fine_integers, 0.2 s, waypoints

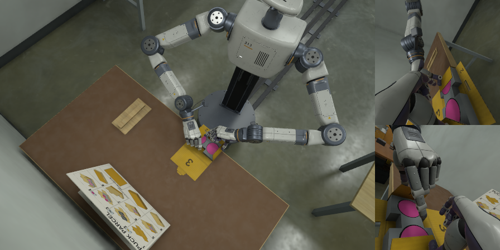R 548 -55 46, 29 37 -88, 66 59 46, 37, tips 14 10 110, 15 81 112, 6 43 74, -10 40 66, -22 39 60. L 501 13 69, 46 -25 -85, 17 97 -19, 64, tips 16 8 123, 15 -100 125, 6 -44 74, -10 -40 66, -22 -39 60. Base. Camera 1004 29 1360, -37 -12 -92, -46 88 7
54833,-5496,4594,11625,26918,7063,3733,1435,1000,10978,1489,8118,11180,612,4346,7388,-974,3994,6633,-2157,3925,5987,50111,1314,6900,1542,26181,-3123,6442,1621,770,12333,1477,-9981,12518,622,-4364,7442,-971,-4024,6615,-2163,-3899,5982,0,0,0

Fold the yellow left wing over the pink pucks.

54762,-5619,3915,11675,26899,7136,4429,1447,277,11057,1548,8173,11201,611,4371,7368,-978,3993,6640,-2114,3933,5912,49053,-549,5647,3240,24539,-2547,6633,1521,870,12333,1493,-10535,12412,622,-4365,7344,-978,-4037,6664,-2147,-3902,5985,1,-1,1
